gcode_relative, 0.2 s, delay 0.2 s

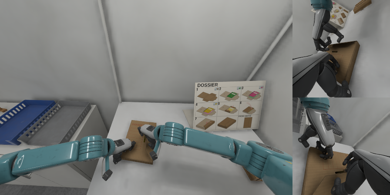R 408 6 912, 1 10 -100, 77 63 7, 29, tips 16 16 107, 16 78 107, 6 44 74. L 351 104 879, -4 3 -100, -73 69 5, 30, tips 16 -16 107, 16 -78 107, 6 -43 74. Base. Camera 137 1 1421, 77 1 -64, 1 -100 0

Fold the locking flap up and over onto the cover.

T1 G91 G1 X1.7 Y2.3 Z-10.2 A-4.5 B1.7 C-5.5 S29.8
T2 G91 G1 X0.3 Y2.8 Z-1.1 A0.0 B0.0 C0.0 S31.4
